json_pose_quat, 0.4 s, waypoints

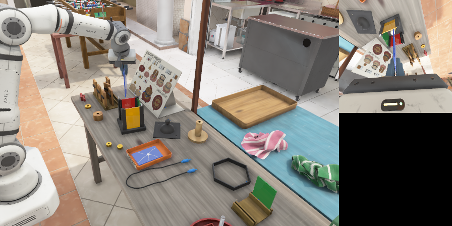R 598 165 348, 24 37 -90, -84 54 -1, 3. Camera 122 -787 810, 52 66 -55, 80 -60 4
{"arm": {"position": [0.598, 0.165, 0.348], "rotation": [0.200, -0.470, 0.853, 0.105], "gripper": 0.003}}

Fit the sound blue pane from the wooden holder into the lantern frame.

{"arm": {"position": [0.588, 0.213, 0.291], "rotation": [0.183, -0.580, 0.783, 0.132], "gripper": 0.000}}
